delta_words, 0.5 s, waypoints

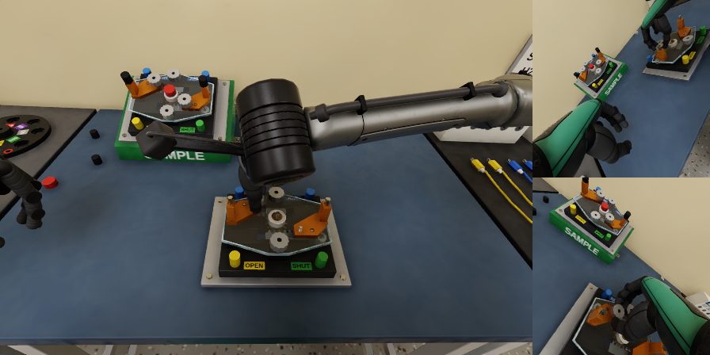R 1 303 276, 1 100 3, 2 -3 100, 21, tips 15 30 124, 24 65 125, 6 65 124, -10 42 56, -22 41 51. L -287 271 184, 0 100 0, -41 0 -91, 21, tips 15 -28 125, 24 -65 126, 6 -64 126, -10 -40 66, -22 -39 60. Base. Head -16 32. Camera 380, 4 68 73, 100 -6 0

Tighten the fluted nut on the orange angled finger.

R right 3 down 1 ccw 56 open 5t499498500i500503500m500504500r500499500l500500500 L right 1 tipaway 0 open 1t500501500r500500499l500500500 E499500
